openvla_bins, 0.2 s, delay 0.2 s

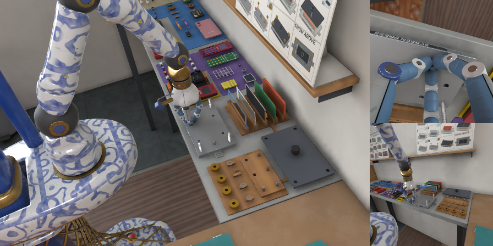R 18 -9 1214, 17 73 67, -1 -67 74, 3, tips 0 -8 146, 9 5 146, -9 5 146. Base. Camera 1695, -17 -72 -68

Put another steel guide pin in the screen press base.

128 128 128 128 128 128 9 128 126 129 131 130 129 125 129 129 128 128 128
